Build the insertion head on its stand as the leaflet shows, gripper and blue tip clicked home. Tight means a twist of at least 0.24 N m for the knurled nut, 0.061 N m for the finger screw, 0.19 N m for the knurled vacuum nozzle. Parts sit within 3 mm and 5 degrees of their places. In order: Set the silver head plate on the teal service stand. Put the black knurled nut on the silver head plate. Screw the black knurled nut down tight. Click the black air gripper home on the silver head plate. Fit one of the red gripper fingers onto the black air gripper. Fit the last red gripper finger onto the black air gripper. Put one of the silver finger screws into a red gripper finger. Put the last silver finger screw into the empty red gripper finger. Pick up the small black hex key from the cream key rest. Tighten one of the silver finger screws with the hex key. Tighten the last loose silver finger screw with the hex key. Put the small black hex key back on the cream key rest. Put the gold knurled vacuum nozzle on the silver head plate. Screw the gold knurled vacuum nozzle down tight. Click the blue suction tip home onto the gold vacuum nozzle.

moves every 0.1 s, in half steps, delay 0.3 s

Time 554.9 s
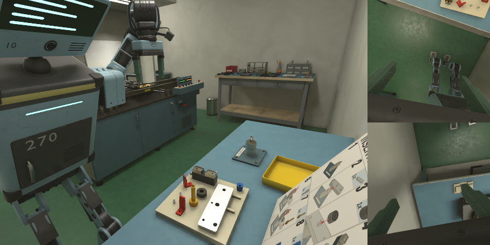C520 R366528267500600499553501585110e406495329 L467524426500600500448500415110e445474500

hold
B500501500
B501503500
B503506500
B505509500
B506512500
B507516500
B508519500
B510521500
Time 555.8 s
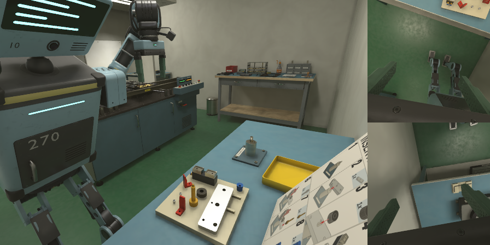C520 R369528268500600500553501585110e409495331 L469524427500600500448500415110e448474503

B511523500
B512525500
B513528500
B514530500
B515532500
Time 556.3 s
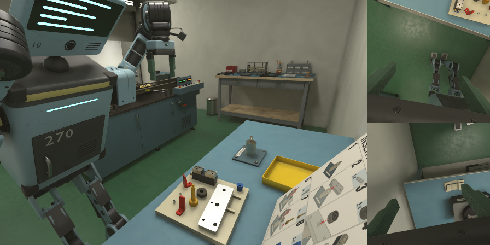C520 R379528275500600500553501585110e420495339 L480524434500600500448500415110e459474510

B516533500
B517535500
B517536500
B517537500
B518538500
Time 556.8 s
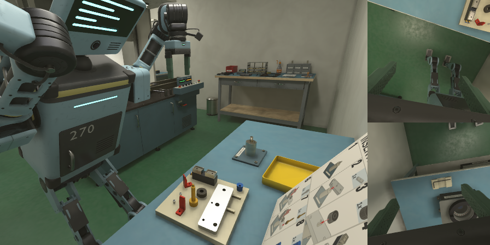C520 R395528286500600499553501585110e437495350 L496524445500600500448500415110e476474521

B518539500
B518539500
B518539500
B518539500
B518539500
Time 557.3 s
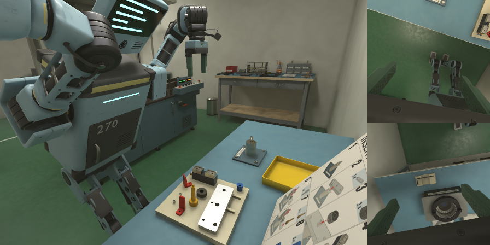C520 R414528298500600500553501585110e456495362 L515524458500600500448500415110e495474534

B518538500
B518537500
B517535500
B516534500
B515533500
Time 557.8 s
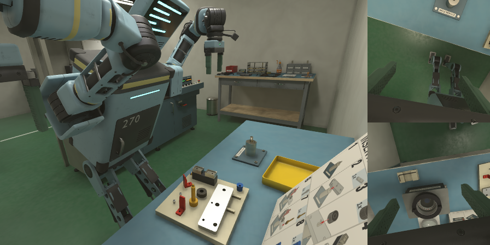C520 R434528312500600499553501585110e476495375 L535524471500600500448500415110e515474546

B514531500
B514529500
B513526500
B511524500
B510522500
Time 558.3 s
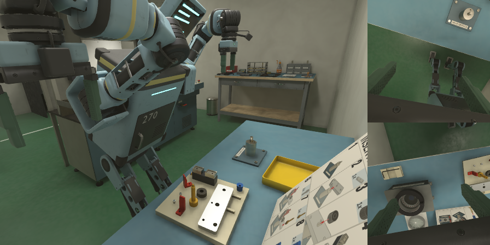C520 R451528323500600499553501585110e492495386 L552524482500600500448500415110e531474557

B509519500
B508516500
B506514500
B505511500
B504508500
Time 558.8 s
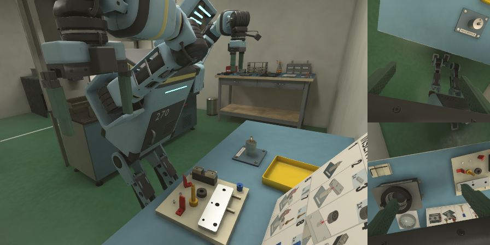C520 R462528330500600499553501585110e503495393 L563524489500600500448500415110e541474564

B502504500
hold
hold
hold
hold
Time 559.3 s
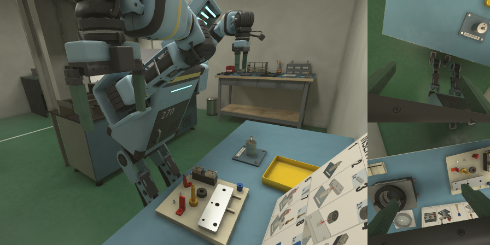C520 R466528333499600499553501585110e506495395 L567524492500600500448500415110e545474566

hold
hold
hold
hold
L501500503
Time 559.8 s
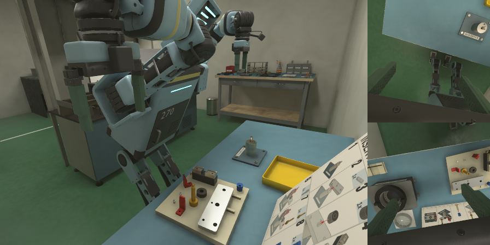C520 R466528333500600499553501585110e506495395 L567524492500600500448500415110e545474566

L503498507500498500500
L505496510498496499500
L508496514497492498500
L511494521497490498500e488506521
L514492527496488500500e484506523
L514492532496488500500e485510528
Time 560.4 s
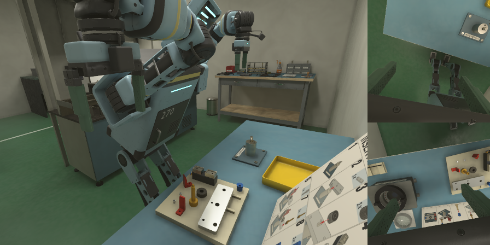C520 R466528333500600499553501585110e506495395 L568523493501600499450499413110e544475569

L515492537494486499500e485514533
L516494540494484499500e483518536
L515494544494482499500e483522539
L516496547491482499500e481526542
L517498550490480501500e480530544
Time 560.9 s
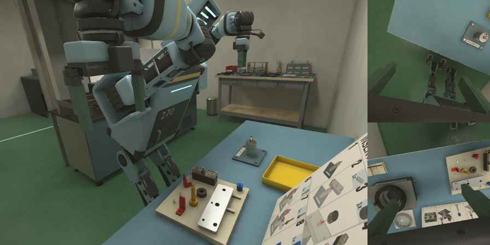C520 R466528333500600499553501585110e506495395 L572521502502600494461495408110e540478577

L516502551490480501500e483536544
L515504553489482503500e485540545
L513508552488482504500e488544544
L512512549488482504500e490548540
L510518546490482505500e493552538
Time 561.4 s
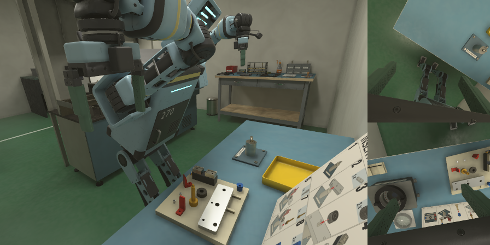C520 R466528333500600500553501585110e506495395 L576520515503599485478486403110e535488589

L510522541489484507500e497556536
L509526536488486509500e500560531
L508530528488488509500
L508532521488492509500e511562521
L509534512489494510500e518562516
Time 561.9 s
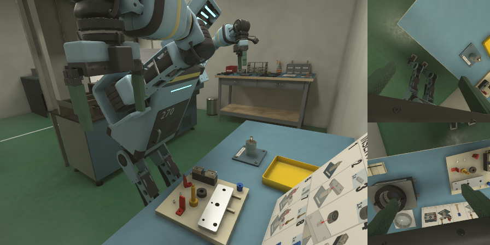C520 R466528333500600500553501585110e506495395 L579525528501596474496474404110e534503600

L510536503491496511500e525560508
L509536496491498511500e528558503
L508534491494500510500e534558497
L506530483495502509500e538552491
L506528475498504508500e542544485
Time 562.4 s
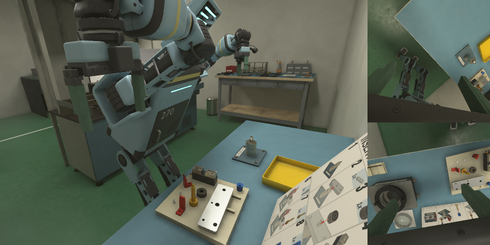C520 R466528333500600500553501585110e506495395 L582534532494593463505463407110e539520603

L505524468500506507500e547538480
L506522464501508505500e546530474
L504518463502510504500e545524471
L502514462505510503500e546518467
Re499496502 L500508461507510500500e544508466
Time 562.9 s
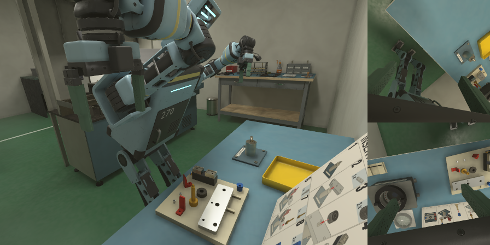C520 R466528333500600499553501585110e506495395 L583542526485590460505460408110e551532599

Re500502500 L500506461510510499500e542498465
L501502459511510497500e544494461
Re499498502 L500498461512508496500e540486461
L500498465513508494500e534484467
Re500500500 L500496469514506492500e530478466
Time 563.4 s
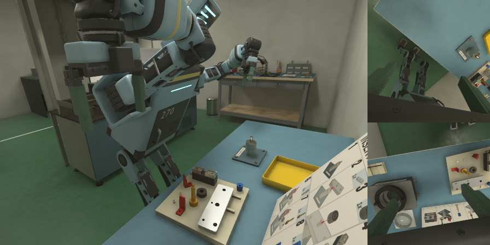C520 R466528333499600499553501585110e506495395 L584545515481593467497466406110e563533589

L498494473514506492500e522476467
L498492476512506491500e520476470
L501490479512504491500e518474471
L501490482513502489500e513468475
L500492484513502489500e512472477
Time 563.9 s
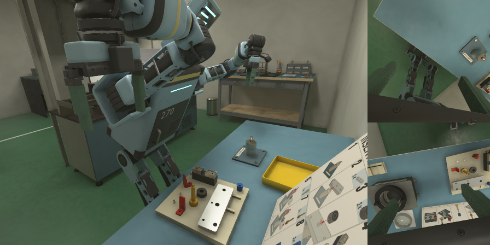C520 R466528333500600499553501585110e506494395 L583544506485597481489479403110e571527580

L499490486511502490500e508472479
L500492488510502492500e507476481
L501492491510500492500e505478484
L501492494509500494500e502478489
L500494496506500494500e502484489
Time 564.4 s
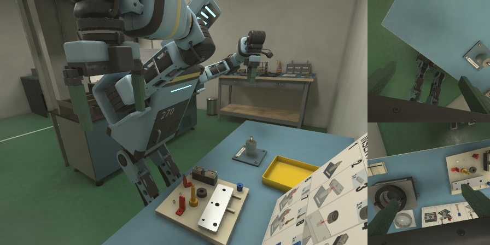C520 R466528333500600499553501585110e506494395 L583541502494600492485492401110e574520573

L502494497505500496500e501486491
L501496498505500496500e500486493
hold
hold
L500500500
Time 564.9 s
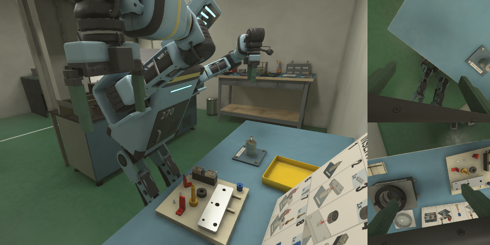C520 R466528333500600499553501585110e506494395 L584540500499600499485499401110e574515570

hold
hold
R499498502499502502500
R492494509498512511500
R483488520497524521495e525538506
R479482527494532529500e534566497
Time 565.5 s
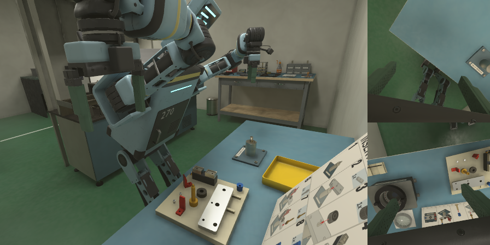C520 R466528333500600499553501585110e506494396 L584539500500600500485500401110e574515570

R476480532494536534496e535578493
R472478539492540537500e529576494
R469472544488544539495e523566500
R467470550487548541500e521556508
R465466558487550541495e516554508
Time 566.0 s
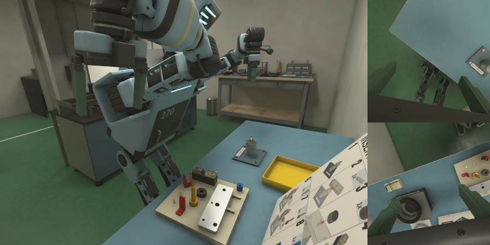C520 R461524339475597498571520568102e514510395 L584539500500600500485500401110e574515570

R463464562489550542500e512552500
R462464566489550542494
R464462572489552542500
R468460576490554540494
R476460579493556538500e496542476
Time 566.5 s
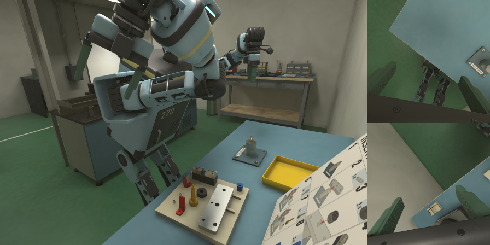C520 R452515355441580506579556527086e518525396 L584539500500600500485500401110e574515570

R484462584493558535494e492536472
R499466586492560533500e487534467
R514472585491562530496e486534466
R530480579488562528500e484534465
R541490571487562525500e481532465
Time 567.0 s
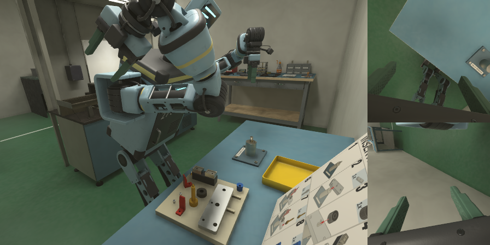C520 R446505377426558535556581484074e516537390 L584539500500600500485500401110e574515570

R545498557488556521500e482528468
R544504543486546515500e485522475
R538510530488538512500
R531510521490530508500
R528512515491526506500e477520468
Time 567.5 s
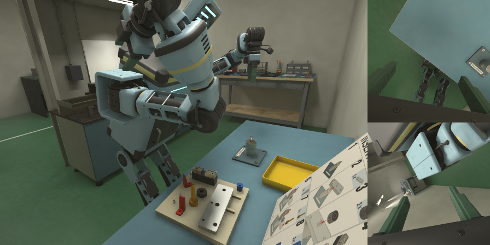C520 R455502396442549565519586452070e512545382 L584539500500600500485500401110e574515570

R529512513490526508500e441536424
R533514511489528510500e401542386
R536518506488530509500e384532386
R542526504487534511500e378516401
R547530503483538513500e383502420
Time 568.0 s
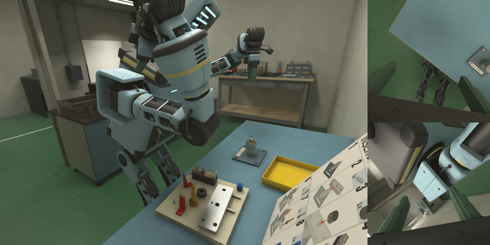C520 R465505401456552574497581441070e499553366 L584539500500600500485500401110e574515570

R556538496479542515500e389494436
R564550487475550518500e396488449
R567560478473556521500e403488460
R566566468472556523500e405480468
R562570460469556524500e404470473
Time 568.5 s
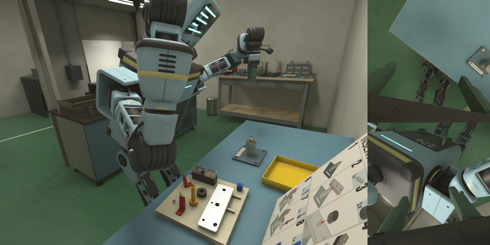C520 R478514401475560576465567435070e469554345 L584539500500600500485500401110e574515570

R557572452469558524500e406460478
R553574448469558524500e416456484
R547576442469556524500e432454492 L500500500
R542578439469556524500e448464497
R538578437469556524500
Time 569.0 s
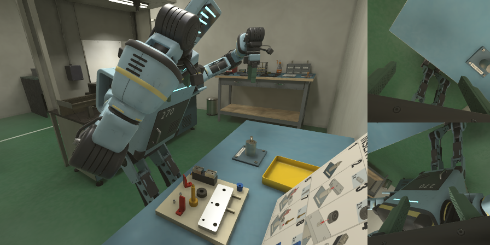C520 R495533391497577564421537451070e444546339 L584539500500600500485500401110e574515570

R534578436470556522500
R528576438470554519500
R523572439468550518500
R521568442469548516500
R519562446471546513500
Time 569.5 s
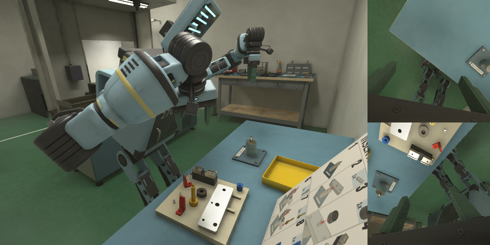C520 R505555374504592539401508492070e436543338 L584539500500600500485500401110e574515570

R517556449472542511500
R514550454473538510500
R510544460475534506500
R507534469479524504500
R505516484489512503500
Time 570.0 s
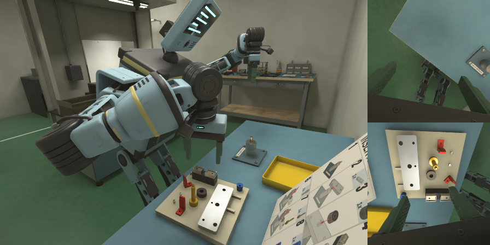C520 R510572359502599512406498534070e438545339 L584539500500600500485500401110e574515570

R502504497
hold
hold
R509524496504500498500
R519550493508500495500
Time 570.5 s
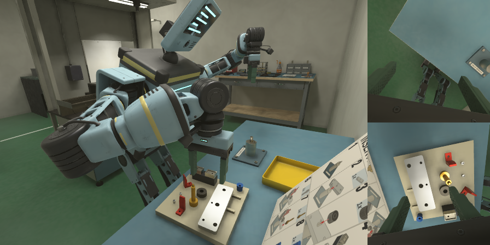C520 R511578354500600500412500548070e439546339 L584539500500600500485500401110e574515570

R523570488509500494500
R526578488509498494500
R519570493506498494500
R509552501
R502526501
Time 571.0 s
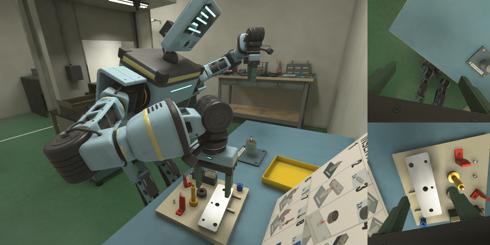C520 R516592352503600506412500548070e438552339 L584539500500600500485500401110e574515570

R500508500500500500500
hold
hold
R499508502
R501514503
R501518503e498498499
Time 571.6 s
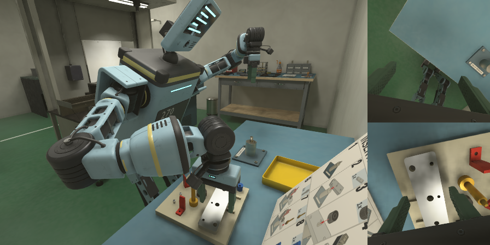C520 R517599352505600508412501547070e438554340 L584539500500600500485500401110e574515570

R502518501
R500516500
R501514503
hold
R500502500
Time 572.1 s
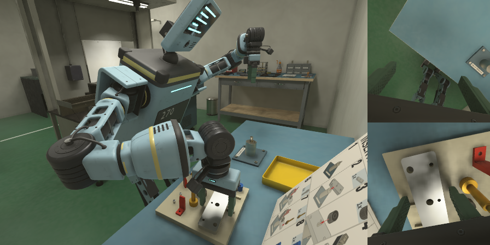C520 R517603352505600507412501547070e438555340 L584539500500600500485500401110e574515570

hold
hold
R500500500500500500460
R500500500500500500460
R500500500500500500460
R500500500500500500460
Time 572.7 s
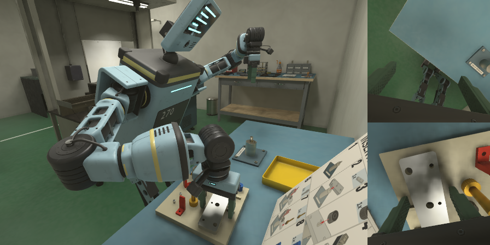C520 R517605352505600508412501547064e438555340 L584539500500600500485500401110e574515570

R500500500500500500490
R500500500500500500490
R498500499500500500490
hold
hold
R501500498
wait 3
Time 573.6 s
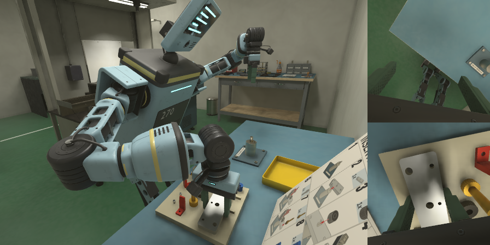C520 R517605352505600507412501547050e438555340 L584539500500600500485500401110e574515570

R501470503
R502440508501492498500
R512424531499470497500
R521428557497446498500
R532450578495426497500
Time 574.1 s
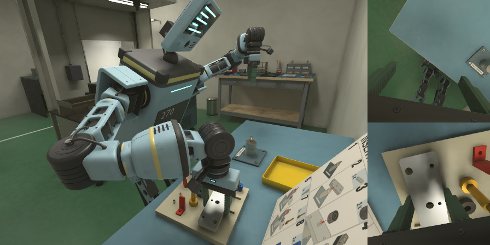C520 R517598353505600508411501545050e438553340 L584539500500600500485500401110e574515570

R535474589496414495500
R535486593496410495500
R535486593494410494500e575496515
R536484594496408495500e577476516
R536484594495408497500e579468520
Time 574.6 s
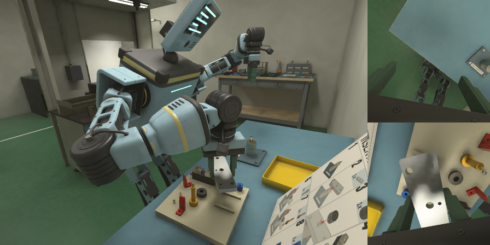C520 R525587374503600506403505477050e454553341 L584539500500600500485500401110e574515570

R537486593495410497500e582466526
R535486593497410498500e583474534
R535484593498410499500e583482541
R535484593499410497500e580466546
R535486593498410496500e577462551
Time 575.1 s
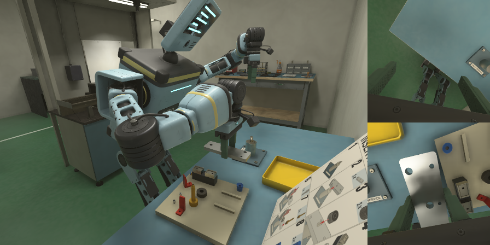C520 R535583399502600503456504410050e477545348 L584539500500600500485500401110e574515570

R535484593497410498500e576474560
R535486593498408499500e575486569
R536484592498410499500e569486572
R533486588498414499500
R530486579498424499500e550478565
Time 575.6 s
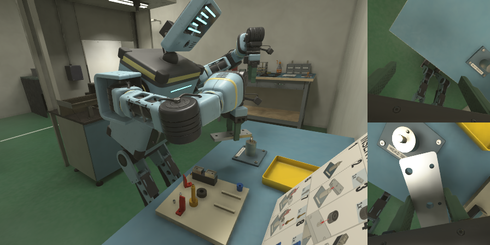C520 R545579425501600501540501408050e499538363 L584539500500600500485500401110e574514570

R516492547500454500500e527478540
R505496515500484500500
hold
hold
hold
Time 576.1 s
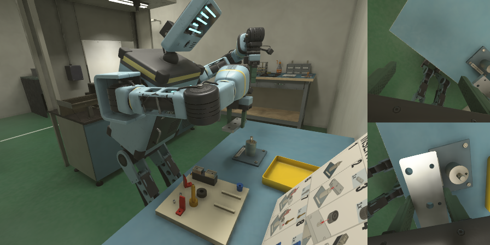C520 R551577441500600500582500442050e509534377 L584539500500600500485500401110e574514570

hold
R520504491
R540510480
R550514474
R552514475500498500500
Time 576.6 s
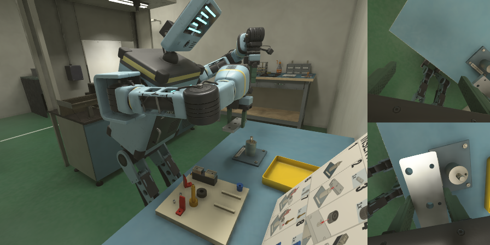C520 R552578440500600500582500442050e509534377 L584539500500600500485500401110e574515570

R548516478
R541518483
R525520489
R510520495
R501512498
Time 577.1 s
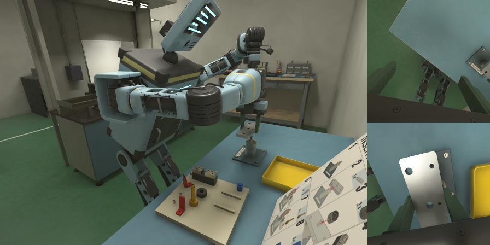C520 R566582434500600500582500443050e511536380 L584539500500600500485500401110e574515570

hold
hold
R500500500
hold
hold
R500502500
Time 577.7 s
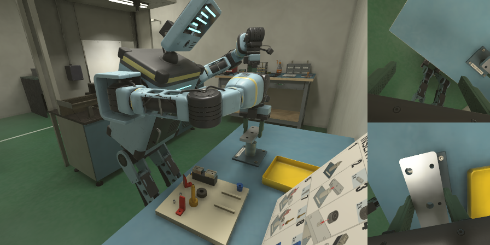C520 R567585433500600500582500443050e511538380 L584539500500600500485500401110e574515570

R500506500
R500508500
R500508500
R500506500
R500508500
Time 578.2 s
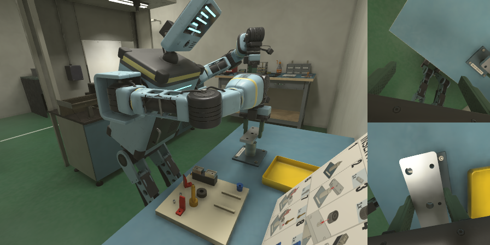C520 R567587433500600500582500443050e511539380 L584539500500600500485500401110e574515570

hold
hold
hold
R500508500
R500518500
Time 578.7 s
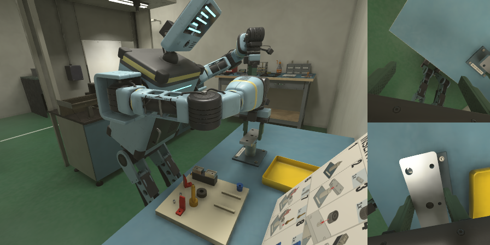C520 R567588433500600500582500443050e511540380 L584539500500600500485500401110e574515570

R500522500
R500520500
hold
hold
R501502498502500501500
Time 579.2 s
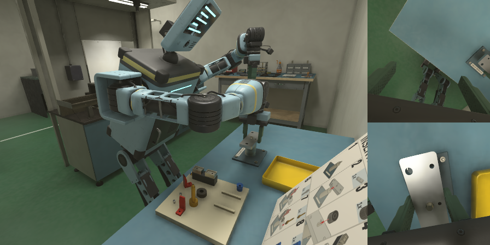C520 R567593433500600500582500443050e511542380 L584539500500600500485500401110e574515570

hold
R501504498500500500514
hold
hold
hold
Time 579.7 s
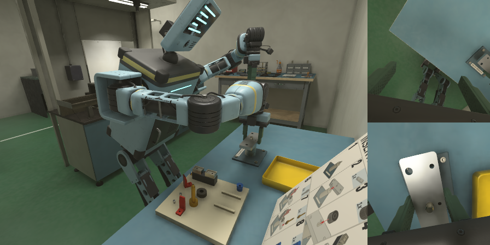C520 R567593433500600500582500443057e511542380 L584539500500600500485500401110e574515570

hold
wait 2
R500472500
R497440498
R488420488
R474422473500498500497
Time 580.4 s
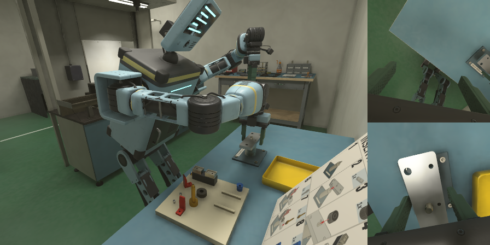C520 R567591433500600500582500443064e511541380 L584539500500600500485500401110e574515570

R456452450500498500497
R438486432502498501500
R432506424
R432512424499498502500
R432516424499496502500
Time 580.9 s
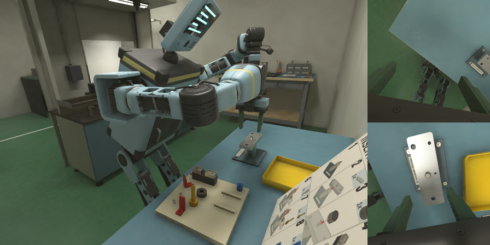C520 R558576423501600501583500444061e503534368 L584539500500600500485500401110e574515570

R431516425500496500497
R431516425
R432516424499498502500
R432516424e409504454
R432514424499498502496e404502458
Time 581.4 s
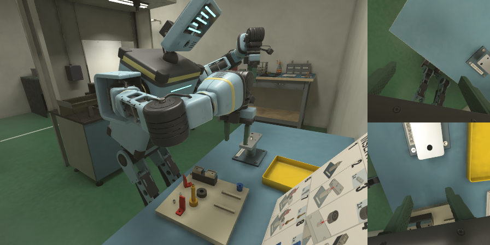C520 R539580402501600501584499446058e482538350 L584539500500600500485500401110e574515570

R432514424e400504465
R431516425500498500500
R434518427500498500500
R438528432
R454540449499498502500
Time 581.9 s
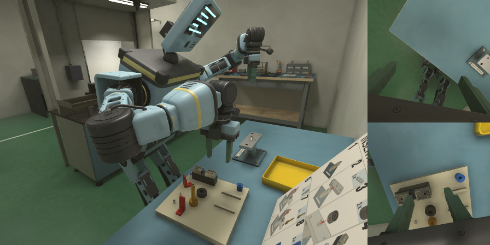C520 R520584381501600500585499447054e455540340 L584539500500600500485500401110e574515570

R470554465
R484558481
R492550493
R498530499
hold
